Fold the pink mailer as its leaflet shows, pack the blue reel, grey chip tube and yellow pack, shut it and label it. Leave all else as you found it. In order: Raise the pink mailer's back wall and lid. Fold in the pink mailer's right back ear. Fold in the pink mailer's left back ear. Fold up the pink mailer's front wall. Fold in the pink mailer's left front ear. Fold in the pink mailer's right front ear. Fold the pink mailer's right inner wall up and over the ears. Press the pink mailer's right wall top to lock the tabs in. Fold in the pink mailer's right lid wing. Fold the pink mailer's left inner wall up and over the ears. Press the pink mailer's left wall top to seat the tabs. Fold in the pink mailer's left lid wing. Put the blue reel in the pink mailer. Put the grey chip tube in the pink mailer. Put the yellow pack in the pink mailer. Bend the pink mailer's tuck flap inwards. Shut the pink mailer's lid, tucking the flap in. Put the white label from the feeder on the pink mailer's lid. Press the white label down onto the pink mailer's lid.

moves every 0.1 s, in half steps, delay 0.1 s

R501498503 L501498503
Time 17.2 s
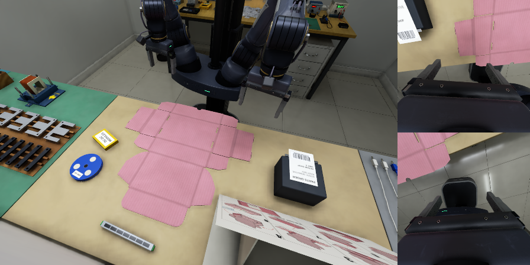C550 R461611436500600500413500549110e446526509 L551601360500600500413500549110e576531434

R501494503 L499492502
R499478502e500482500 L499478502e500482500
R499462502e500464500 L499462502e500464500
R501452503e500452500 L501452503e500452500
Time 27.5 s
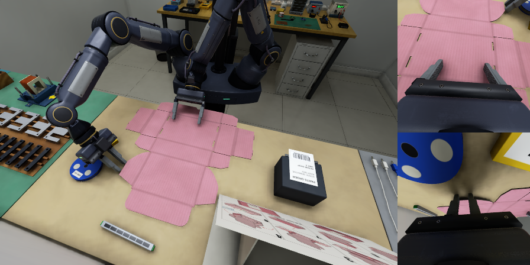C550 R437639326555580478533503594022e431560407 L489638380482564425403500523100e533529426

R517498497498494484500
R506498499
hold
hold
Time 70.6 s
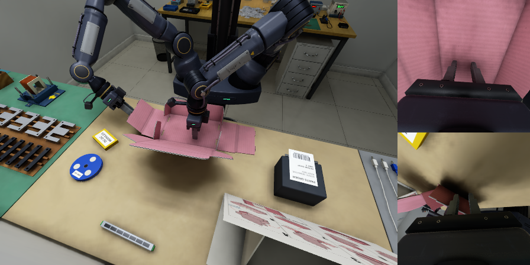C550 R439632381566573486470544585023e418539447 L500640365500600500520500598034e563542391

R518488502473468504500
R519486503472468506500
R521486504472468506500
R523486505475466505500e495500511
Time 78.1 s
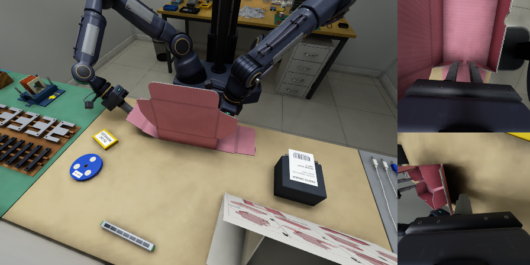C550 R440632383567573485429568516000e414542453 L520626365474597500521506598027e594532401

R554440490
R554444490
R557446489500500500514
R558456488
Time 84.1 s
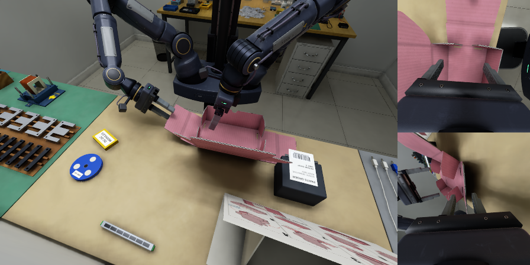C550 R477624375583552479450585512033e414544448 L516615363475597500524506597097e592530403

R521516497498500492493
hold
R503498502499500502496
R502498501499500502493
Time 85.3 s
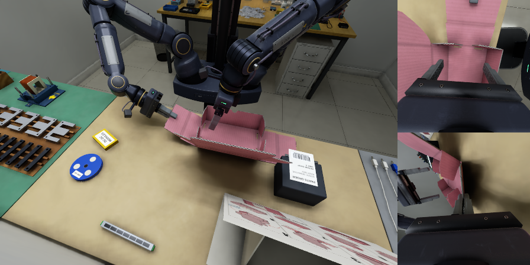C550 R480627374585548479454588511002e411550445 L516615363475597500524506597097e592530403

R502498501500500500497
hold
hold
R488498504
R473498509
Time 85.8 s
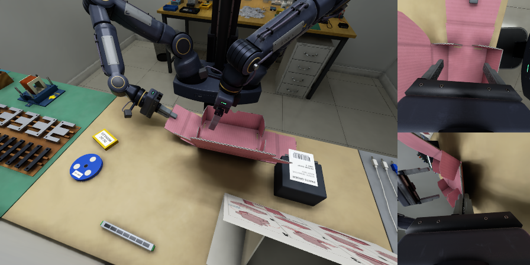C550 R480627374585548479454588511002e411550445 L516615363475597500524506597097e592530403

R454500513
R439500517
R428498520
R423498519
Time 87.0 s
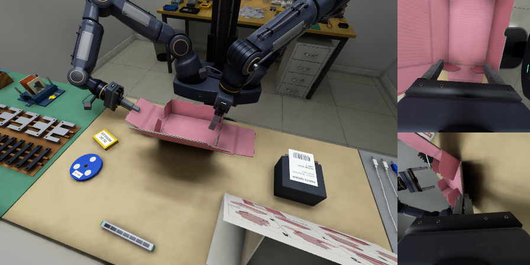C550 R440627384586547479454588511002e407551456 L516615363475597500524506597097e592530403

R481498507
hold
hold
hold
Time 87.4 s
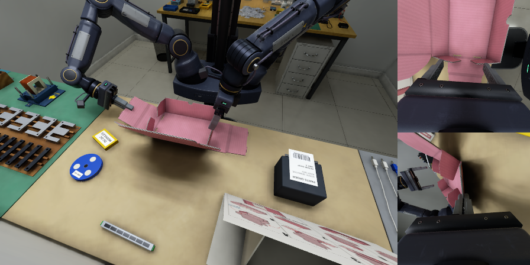C550 R435627386585548479454588511002e406552457 L516615363475597500524506597097e592530403

R503498502500500500520
hold
hold
hold
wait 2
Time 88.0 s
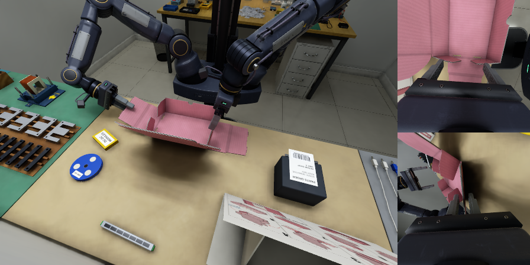C550 R435627386586547479454588511022e406552457 L516615363475597500524506597097e592530403

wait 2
R496494502
R483488503
R470480509
R461476513e497502512
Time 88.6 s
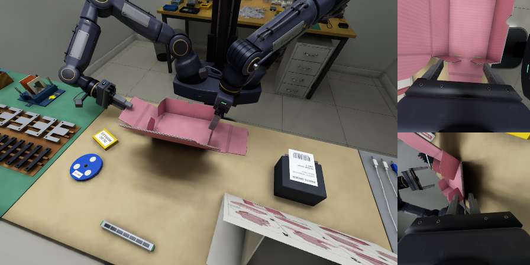C550 R433625386586547479454588511022e407552457 L516615363475597500524506597097e592530403

R462482511500500507478
R474498507504500519500
R490512505508500529500
R501522503508500532500
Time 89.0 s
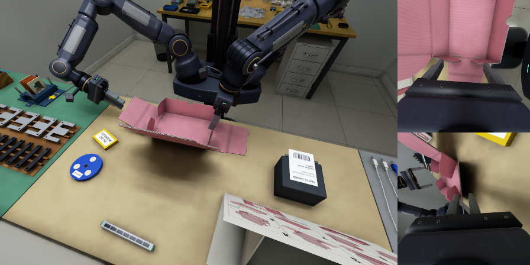C550 R426624388581555480447584513022e407550459 L516615363475597500524506597097e592530403

R507530500506500530500
R516536498506500528500
R524536496505500522500
R524530496
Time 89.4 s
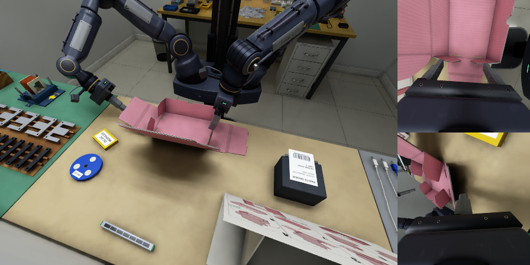C550 R428630387569571483431571517000e412544457 L516615363475597500524506597097e592530403

R519520496
R512508500
R504500501
hold
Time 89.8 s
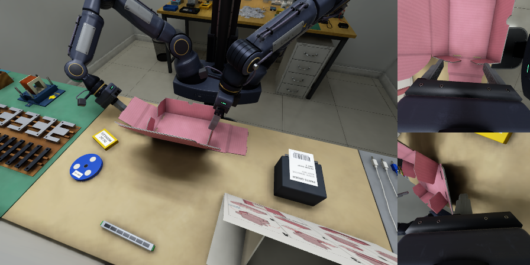C550 R431634387566573484429568518000e412544456 L516615363475597500524506597097e592530403

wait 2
L502504501500500500504
L502512501
L502526501
L503534502
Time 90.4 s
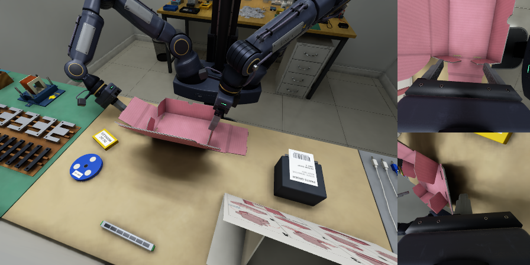C550 R431634387566573484429568517000e412544456 L516616363476597500524506597097e592530402

L503534502
L502528501499500502487
L502518504
L505520508497500501476e503506495
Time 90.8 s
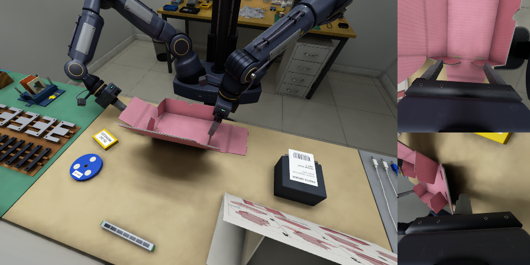C550 R430634387566573483429568517000e412544456 L516621363475597500524506597100e591532400

L505522510496500499500e504504498
L506522509494500501473
L505522508496500499500
L505520508498500499489
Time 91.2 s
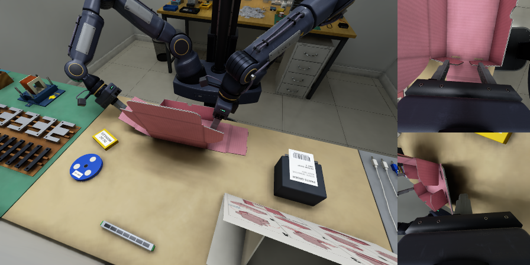C550 R430634387566573484429568517000e412544456 L516623363474596498523508597062e592532400

L506522509
L505520508
L502522508
L499522509
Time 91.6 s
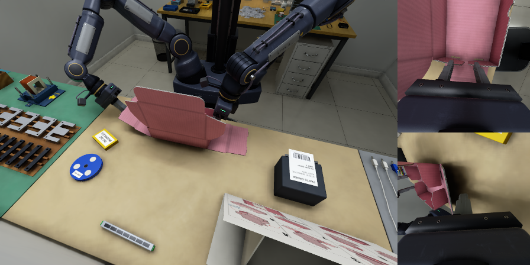C550 R431634387566573483429568517000e412544455 L516624364473596496523510597048e592532400

L495524508
L489526510502502497506
L489528510
L492530509504500498500
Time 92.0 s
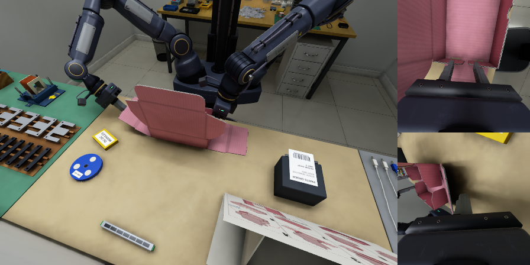C550 R431634387566573483429568517000e412544455 L515624364473596496524511597047e591532400

L497530508
hold
hold
hold
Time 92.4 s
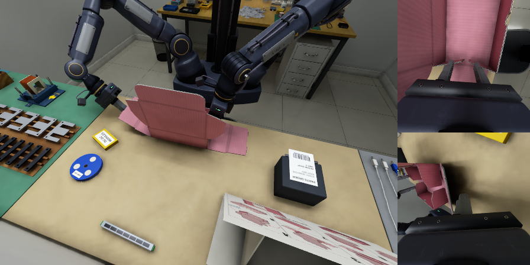C550 R430634387566573483429568517000e412544455 L512625365472596496523511597049e590532400

hold
hold
R511490498
R522478495500500500522
R536464492
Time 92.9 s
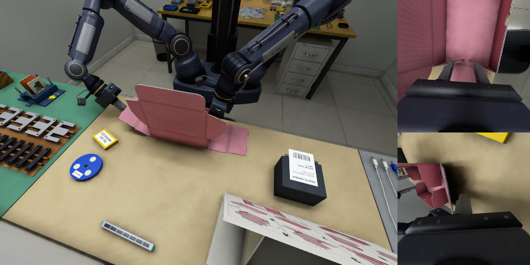C550 R431634387566573483429569517000e412544456 L512625365472596496523511597049e590532400

R543454492
R544452491
R545450489
R545454489
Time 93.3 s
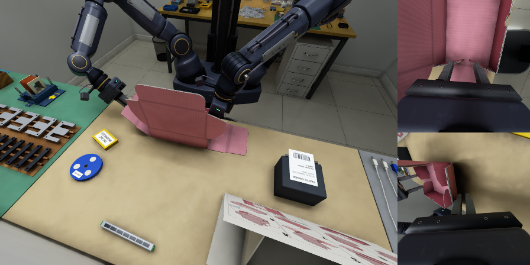C550 R439625385566573483429568517016e417538456 L512625365472596496523511597049e590532399

R544456491
R539462492
R529470492500500500500
R517484497
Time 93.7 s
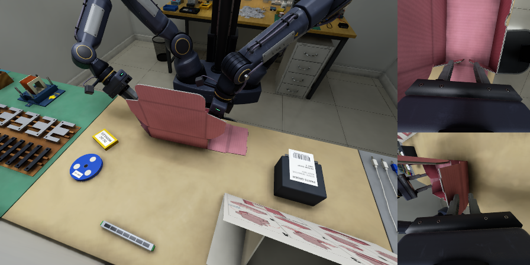C550 R447617383566573483429568517022e422533457 L512625365472596496523511597049e590532399

hold
hold
hold
R503498499
R506498499500500500514
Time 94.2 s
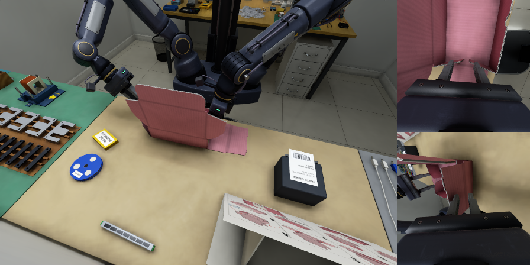C550 R449615382566573483429568518022e423532457 L512625365472596496523511597049e590532399

R519492496
R536488492500500500532
R551496488
R559510486500500500523
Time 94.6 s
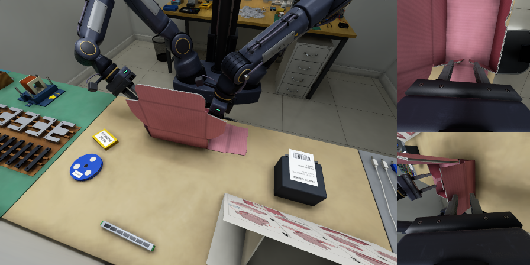C550 R452614381566573483429568518035e424531457 L512625365472596496523511597049e590532399

R558528488501500503500
R550540490501500506495
R533542493505500515500
R519534496507500526500
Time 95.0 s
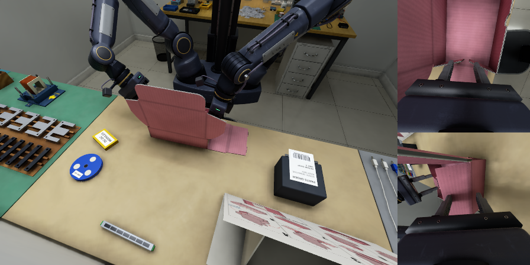C550 R463619379565574484428567518059e424532453 L512625365472596496523511597049e590532399

R511522498508500536500
R506514499508500539495
R503510499510500540500
R504508501510500540500
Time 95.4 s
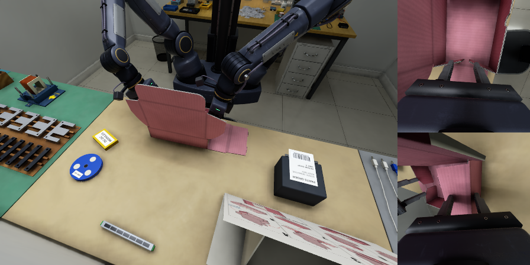C550 R465624378548587488416549521049e429529449 L512625365472596496523511597049e590532399

R503508499510500540500
R502508501509500537500
R502506501506500523500
hold
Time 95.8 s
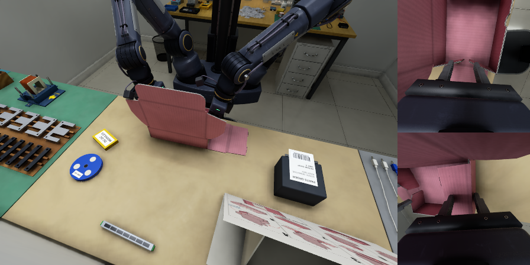C550 R465625378523597494406523524048e436526445 L512625365472596496523511597049e590532399

hold
R500502500
hold
hold
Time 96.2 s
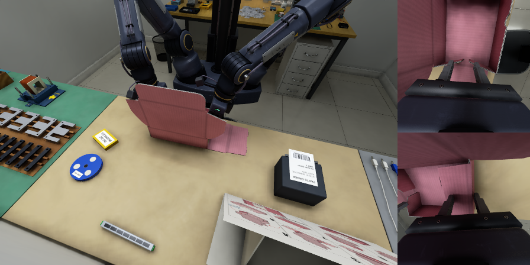C550 R465626378519598495405519524049e437525444 L512625365472596496523511597049e590532399

hold
hold
R498510499502500511493
R497518498506500523486
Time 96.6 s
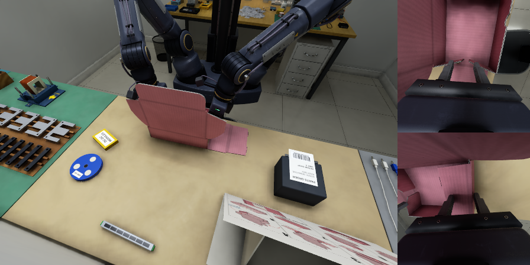C550 R465626378519598495405519524049e437525444 L512625365472596496523511597049e590532399

R495524497508498529500e512508463
R492528497505498525500e508510462
R495536497502500516500e503512466
R498542499501500506500
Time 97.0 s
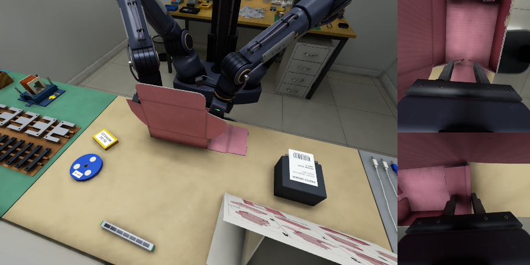C550 R464629378503600499403503523035e439526438 L512625365472596496523511597048e590532399

R499540502
R499534502500500500465
R496522502
R498512503
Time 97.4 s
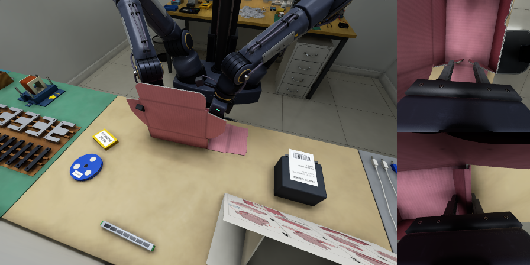C550 R463637377500600500403500524027e439529433 L512625365472596496523510597048e590532399

R495512504
R493512503 L511526505
L511512505
L507496507504498493540
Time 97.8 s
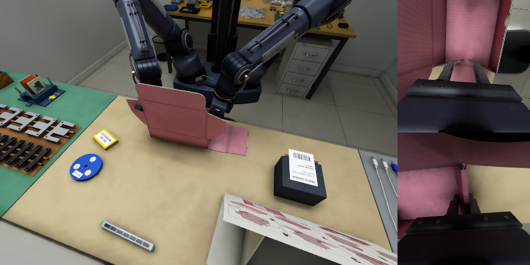C550 R462637378501600499403501523022e438529434 L512625365472596496523511597049e590532399

L487480520504488493540
L465466532504476493540
R501506503 L458460535503468495540
R498506503 L466468526505464496540
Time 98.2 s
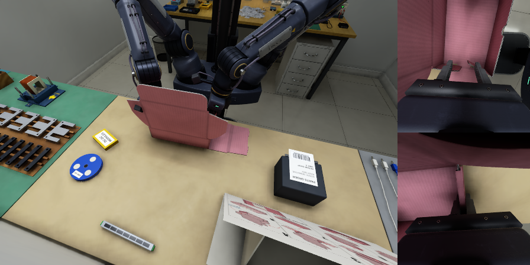C550 R462637378500600500403500523009e438529434 L509621368475597497515507599058e587530402

L477482516505464496500
L486492510506462494500
L490498508506460494500
L492500505505458496500
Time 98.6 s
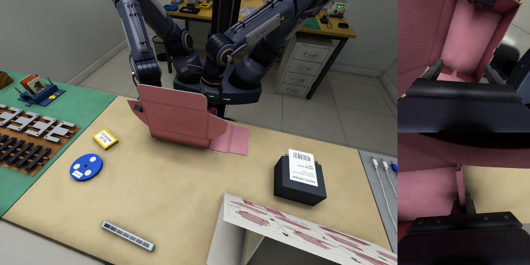C550 R462637378500600500403500523009e438529434 L504616372480598494490504599098e580526405

L494500506505458496500
L494500506506460494500
L494500506506460494500
L495502504505460496500
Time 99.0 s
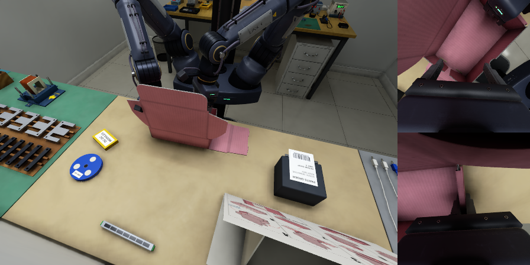C550 R462637378500600500403500523009e438529434 L502616373485599493462500592098e575525407

L495502504505460496500
L494500506505460496500
L494500506505460496500
L494500506506460494500
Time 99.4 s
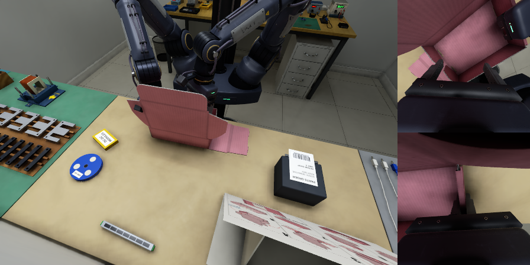C550 R462637378500600500403500523009e438529434 L501617374490599494437499578098e570524408

L494502506506460494500
L493500507505460496500
L493500507505460496500
L494502506505460496500
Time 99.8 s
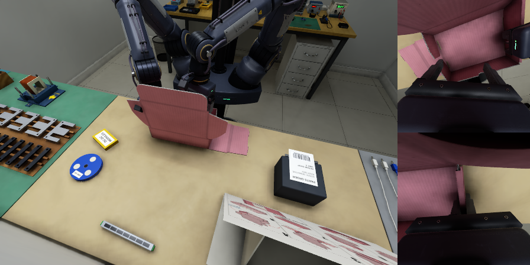C550 R462637378500600500403500523009e438529434 L500617375495600495417499556098e565524410

L494508506506460494500
L494516506505462496500
L495536504504472498500
L498558503503482499500
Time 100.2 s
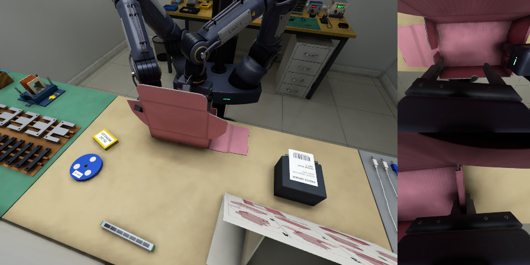C550 R462637378500600500403500523009e438529434 L498619375499600499405500531098e560525410

L501578503
L501586503e475532469
L501572503500500500500
L502554501
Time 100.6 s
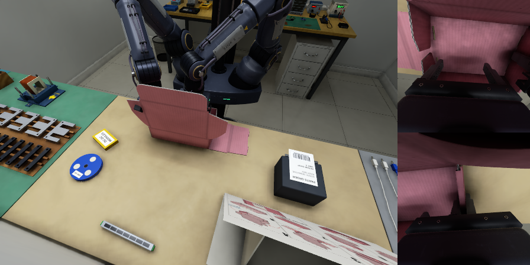C550 R462637378500600500403500523009e438529434 L498633376500600500403500523098e555530406

L502538501
L502534501
L501530503
hold
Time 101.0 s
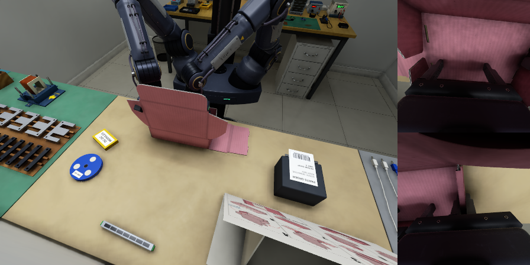C550 R462637378500600500403500523009e438529433 L498640376500600500403500523098e553533403

hold
R503516507
R506524509500500500517
R508526510
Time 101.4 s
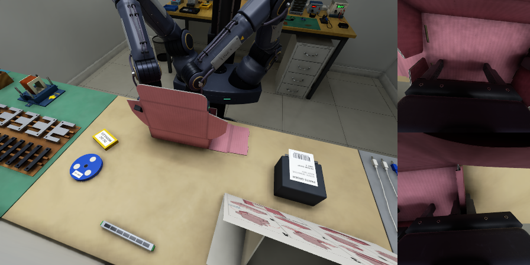C550 R462638378500600499403500523009e438529433 L498640376500600500403500523098e553533403

hold
hold
hold
L501530503
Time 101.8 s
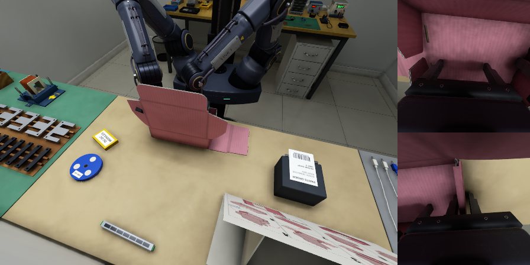C550 R462640379500600500403500523024e438530433 L498640376500600500403500523098e553533403

R506504499
R506494499
R504480501
R500456500
R498436499
